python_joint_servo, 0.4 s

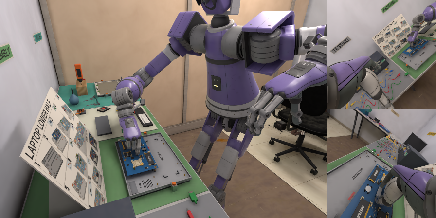R joints 57 34 -53 98 67 -63 -31, 451 -46 43, 0 0 -100, 27 96 0, 15, tips 16 25 125, 16 66 126, 6 45 63, -10 43 56. L joints 86 116 -58 127 112 -55 -14, 324 381 316, 0 0 -100, -90 44 0, 96, tips 15 12 123, 21 -106 124, 4 -106 125, -13 -107 122. Torso joints 476. Base. Camera 747 538 528, -54 -72 -43, -80 60 -1
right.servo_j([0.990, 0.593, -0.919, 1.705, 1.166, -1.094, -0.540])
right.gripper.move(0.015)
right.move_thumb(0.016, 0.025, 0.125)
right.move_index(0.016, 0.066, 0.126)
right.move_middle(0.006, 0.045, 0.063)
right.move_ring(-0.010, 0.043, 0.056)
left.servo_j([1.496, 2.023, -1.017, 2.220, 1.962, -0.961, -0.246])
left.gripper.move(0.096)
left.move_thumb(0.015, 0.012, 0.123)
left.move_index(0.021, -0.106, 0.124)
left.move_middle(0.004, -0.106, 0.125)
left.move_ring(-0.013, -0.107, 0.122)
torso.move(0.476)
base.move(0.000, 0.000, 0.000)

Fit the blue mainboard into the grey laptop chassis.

right.servo_j([0.987, 0.591, -0.919, 1.701, 1.165, -1.088, -0.544])
right.gripper.move(0.000)
right.move_thumb(0.017, 0.037, 0.122)
right.move_index(0.017, 0.054, 0.123)
left.servo_j([1.496, 2.023, -1.019, 2.219, 1.962, -0.961, -0.247])
